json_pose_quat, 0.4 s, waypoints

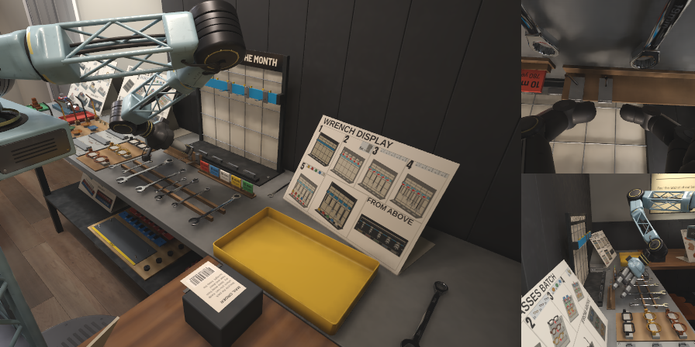R 631 13 916, 76 -11 -64, 14 99 0, 29, tips 0 -27 158, 30 124 157, 0 25 160, -30 125 157. Camera -171 -827 1437, 75 46 -48, 53 -84 3
{"arm": {"position": [0.631, 0.013, 0.916], "rotation": [0.422, 0.063, 0.904, -0.031], "gripper": 0.029, "thumb": [0.000, -0.027, 0.158], "index": [0.030, 0.124, 0.157], "middle": [0.000, 0.025, 0.160], "ring": [-0.030, 0.125, 0.157]}}

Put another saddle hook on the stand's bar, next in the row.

{"arm": {"position": [0.650, 0.007, 0.898], "rotation": [0.421, 0.063, 0.904, -0.031], "middle": [0.000, 0.026, 0.160], "ring": [-0.030, 0.124, 0.157]}}
